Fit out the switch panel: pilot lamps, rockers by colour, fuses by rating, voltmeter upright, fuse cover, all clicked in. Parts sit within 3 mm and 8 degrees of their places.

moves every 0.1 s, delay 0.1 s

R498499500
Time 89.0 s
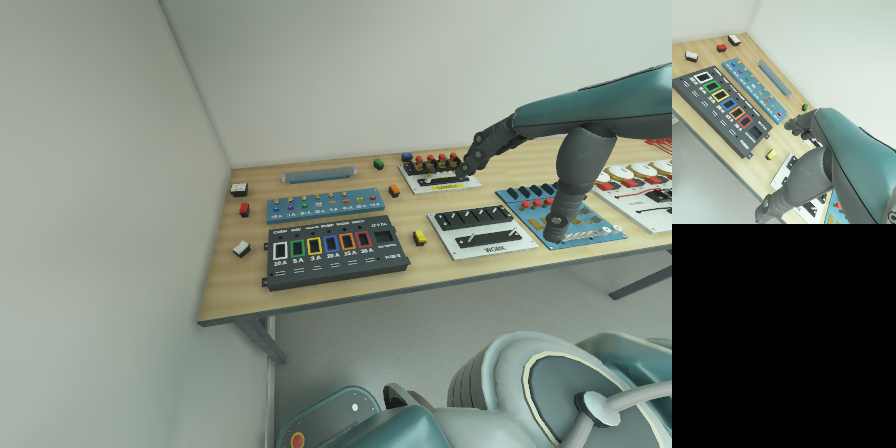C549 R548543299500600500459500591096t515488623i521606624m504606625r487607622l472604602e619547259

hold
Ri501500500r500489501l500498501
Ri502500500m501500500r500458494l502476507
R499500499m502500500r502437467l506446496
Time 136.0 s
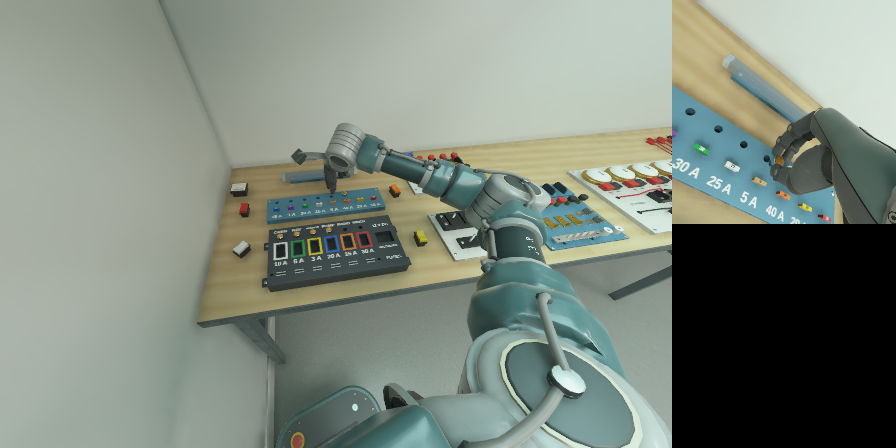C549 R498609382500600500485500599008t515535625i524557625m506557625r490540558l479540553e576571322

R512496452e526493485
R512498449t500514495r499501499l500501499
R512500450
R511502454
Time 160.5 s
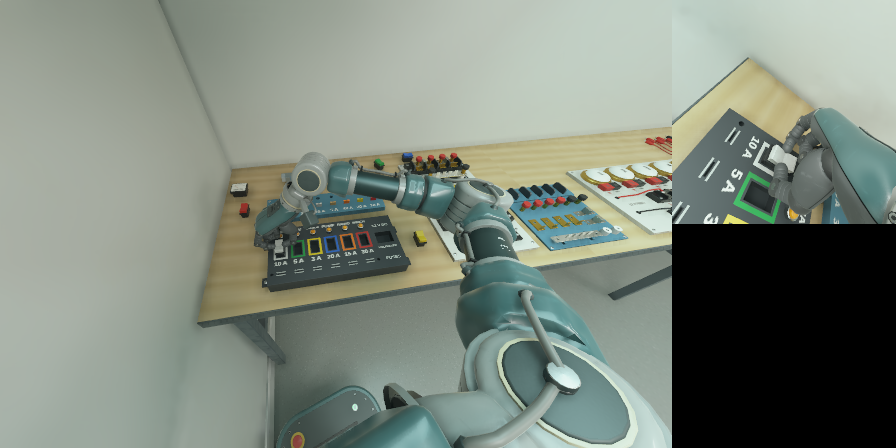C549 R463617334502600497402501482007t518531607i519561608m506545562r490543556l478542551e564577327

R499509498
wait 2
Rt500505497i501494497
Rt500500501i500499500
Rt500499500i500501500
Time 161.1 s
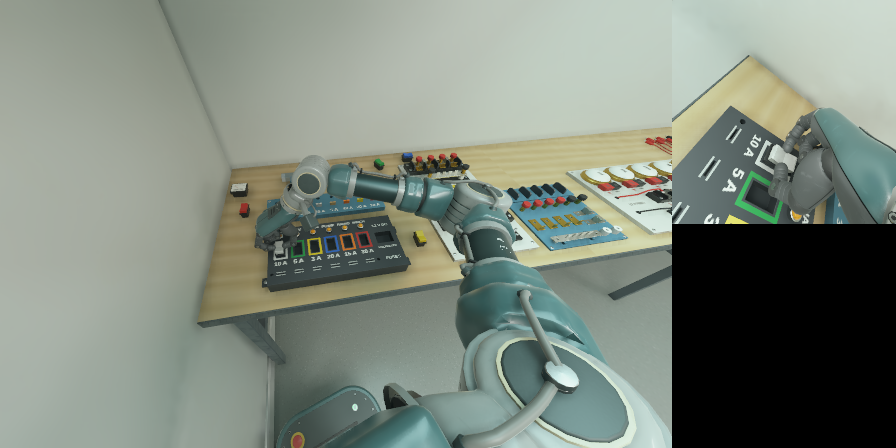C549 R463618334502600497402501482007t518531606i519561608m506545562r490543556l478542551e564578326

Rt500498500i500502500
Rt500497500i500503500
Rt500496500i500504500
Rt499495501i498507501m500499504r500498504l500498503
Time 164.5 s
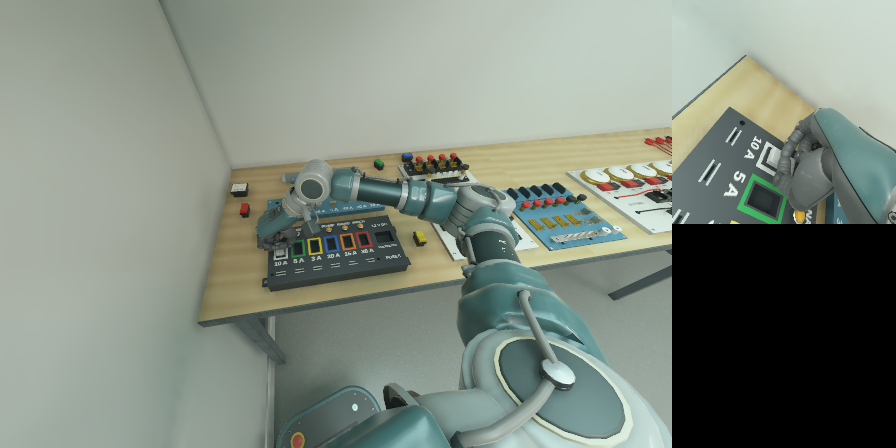C549 R463619334498600499401498485000t518540604i520551605m506543572r490541565l479539558e566579326

Rm500500497r500500497
Rt501510497m500500497l500500498
Rm500500497r500500497l500500498
R503517498t501508498i501494499r500500498
R503511498t500499501i500503502m500500502r500500502l500500502
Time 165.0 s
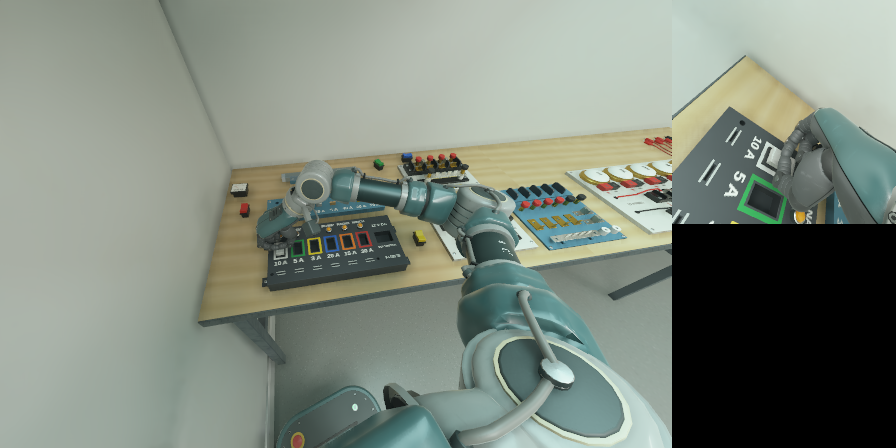C548 R462619335497600499401497485000t518540604i520551604m506543568r490541561l479540554e566579326

R503504498t499489503i498514503m500501504r500500502l501498503
R502496498t498485503i497518503m500500506r499501504l500499505
R497490503t499483504i497519503m500500505r499501503
R488487512t499488502i498512502r500500502l500500503e487493507
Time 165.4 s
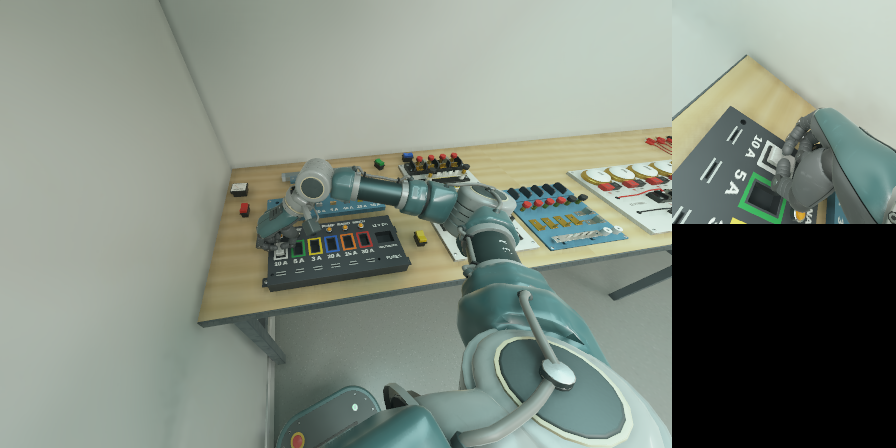C549 R464618334500600498401500484010t517530606i518565607m506544572r490541563l479539557e565578326

R478489523501501500500t500497500i499503500r500500502e477494510
R470494533501502500500i500498500e466495512
R465498539t500502499r500499501
R463499541501502500500
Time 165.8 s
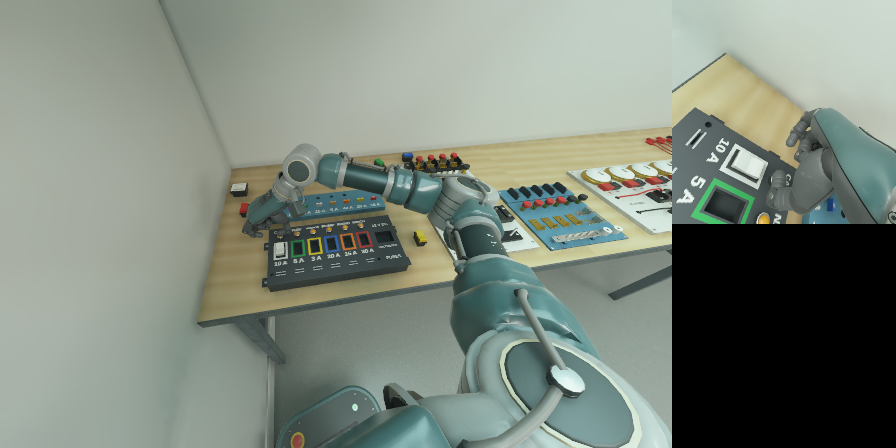C549 R456615343500600499401500486019t517523607i517571608m506543574r490541565l479539560e557576329

R463499541501502500500t500501500
R463499542501502500500
R464500541501502500500
R466501539501503500500
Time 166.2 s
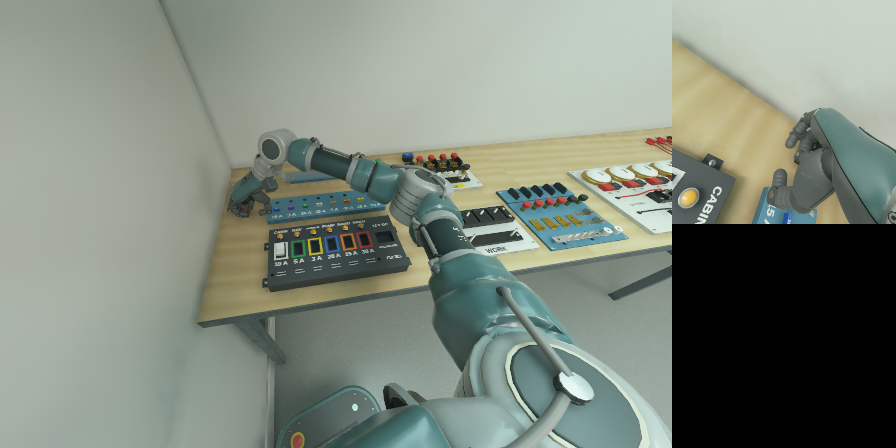C549 R439615363500600498401500488017t517525607i517569607m506544574r490540566l479539560e531574332

R473504531
R482509520502501500500
R491510510
hold
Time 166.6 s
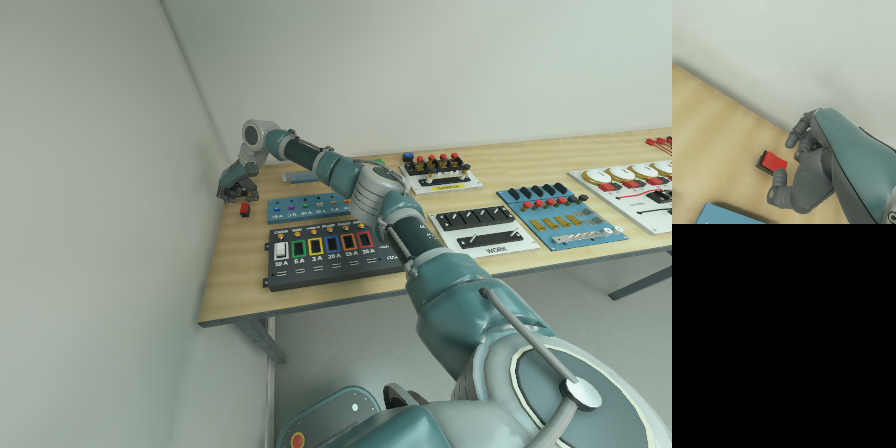C549 R429617374500600498400500490017t517525607i517569607m506544574r490540566l479539560e517573330

hold
hold
R500507498
R500514497
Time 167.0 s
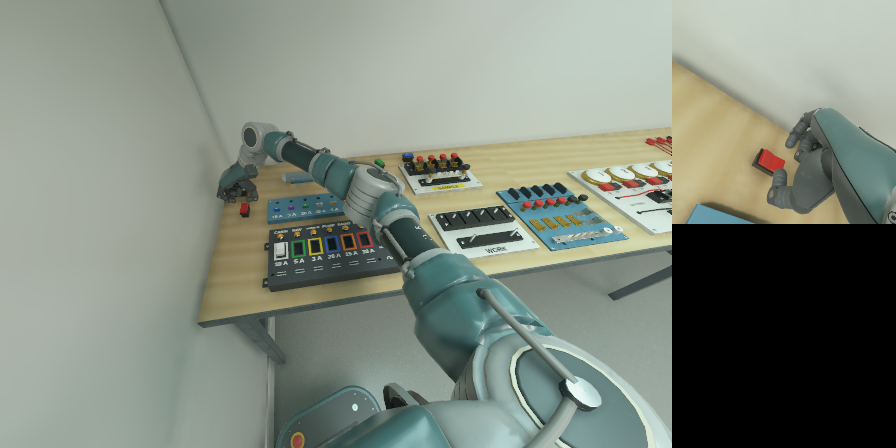C549 R429618375500600499400500491017t517525607i517569607m506544574r490540566l479539560e516574330

R500516497
R500511498
R500505498
R500502498
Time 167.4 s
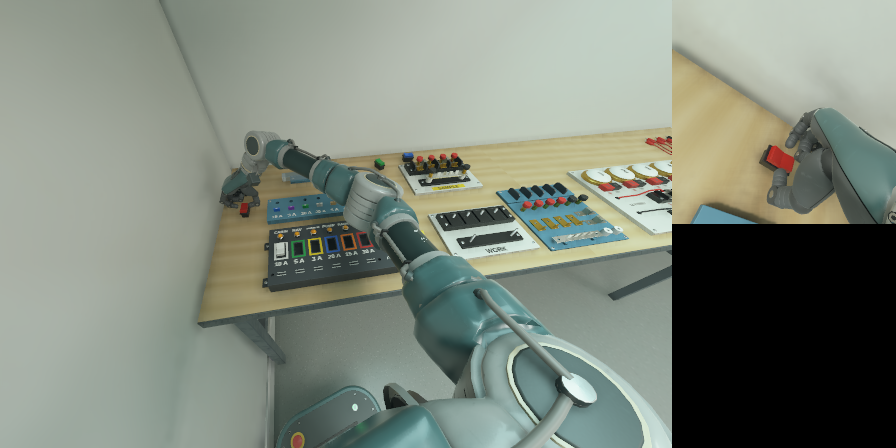C549 R429624374500600499400500490017t517525607i517569607m506544574r490540566l479539560e516576329

hold
hold
Rt500502500i500497500
Rt501504500i501495500
hold
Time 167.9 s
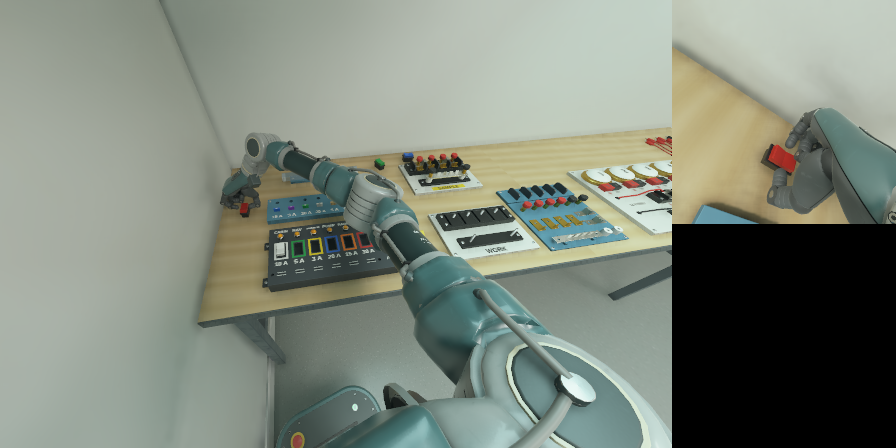C549 R429624374500600499400500491016t517525607i517569608m506544574r490540566l479539560e516576329

Rt500503500i500495500
Rt500502500i500495500
Rt500502500i500495500
Rt500503500i501495500
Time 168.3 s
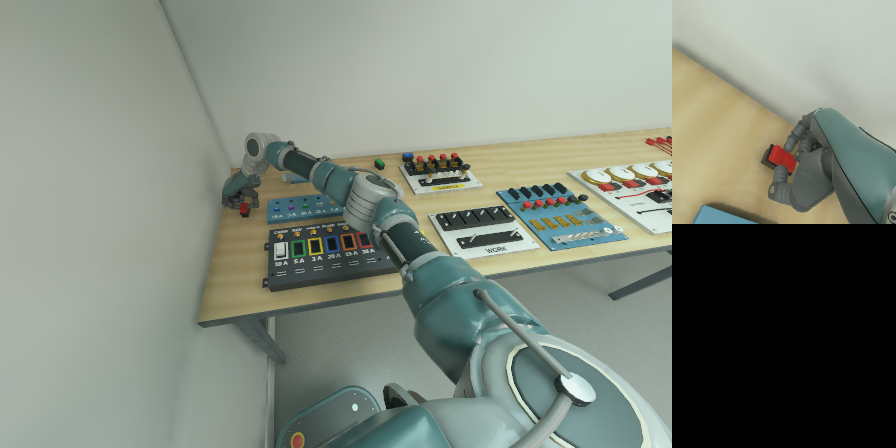C549 R429624374500600499400500491008t517530607i518562608m506543574r490540566l479539560e516576329

Rt500500499i500499500
Rt500503498i501496498m500500499r500500499l500501499
Rt501507496i502493495m500500497r500500497l501500497
R500498499t501505498i501495497
